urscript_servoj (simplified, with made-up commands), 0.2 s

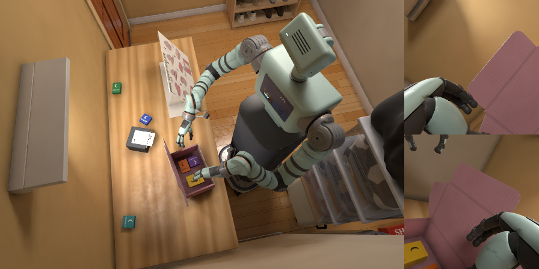R joints 21 31 -23 117 56 -70 47, 461 -95 195, 14 42 -90, 90 32 29, 46, tips 13 10 105, 17 68 105, 3 69 105. L joints 29 12 -13 124 44 -107 49, 489 112 292, 36 -10 -93, -89 25 -37, 40, tips 13 -13 105, 18 -65 105, 3 -66 105. Torso joints 389. Base. Camera 575 314 1300, -17 -34 -93, -87 49 -2
right: servoj([0.3600, 0.5430, -0.4052, 2.0376, 0.9857, -1.2199, 0.8235])
right: rq_move(110)
right: set_thumb([0.013, 0.010, 0.105])
right: set_index([0.017, 0.068, 0.105])
right: set_middle([0.003, 0.069, 0.105])
left: servoj([0.5083, 0.2165, -0.2248, 2.1663, 0.7731, -1.8613, 0.8558])
left: rq_move(130)
left: set_thumb([0.013, -0.013, 0.105])
left: set_index([0.018, -0.065, 0.105])
left: set_middle([0.003, -0.066, 0.105])
set_torso([0.389])
set_base([0.000, 0.000, 0.0000])

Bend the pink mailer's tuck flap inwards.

right: servoj([0.2803, 0.5160, -0.2904, 2.1019, 0.9594, -1.2900, 1.0175])
right: rq_move(124)
right: set_thumb([0.013, 0.011, 0.105])
right: set_index([0.017, 0.066, 0.105])
right: set_middle([0.003, 0.067, 0.105])
left: servoj([0.6689, 0.2162, -0.3832, 2.0789, 0.6806, -1.9367, 1.1141])
set_base([0.000, 0.000, -0.0002])
